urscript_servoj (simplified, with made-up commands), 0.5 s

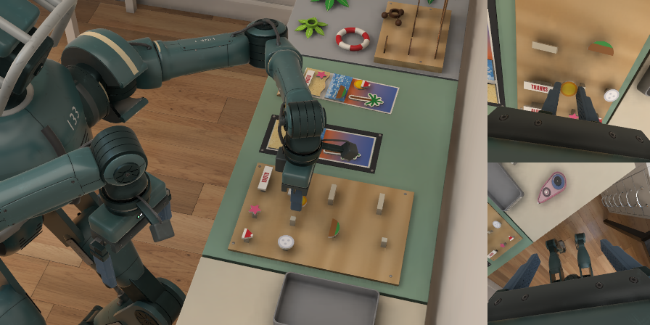R joints 138 24 -105 88 -47 98 -119, 407 -87 259, 0 0 -100, 0 -100 0, 110. L joints 83 58 -71 104 -90 104 -113, 447 289 47, -1 -1 -100, 37 -93 0, 29. Torso joints 251. Base. Camera 972 -547 1234, -41 53 -74, 80 60 -2
right: servoj([2.4027, 0.4184, -1.8387, 1.5293, -0.8268, 1.7107, -2.0828])
right: rq_move(0)
left: servoj([1.4472, 1.0166, -1.2362, 1.8161, -1.5671, 1.8112, -1.9686])
left: rq_move(188)
set_torso([0.251])
set_base([0.000, 0.000, 0.0000])

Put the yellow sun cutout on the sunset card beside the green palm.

left: servoj([1.4126, 1.2834, -1.1925, 1.7897, -1.5544, 1.8088, -2.2571])
left: rq_move(195)
set_base([0.000, 0.000, -0.0002])
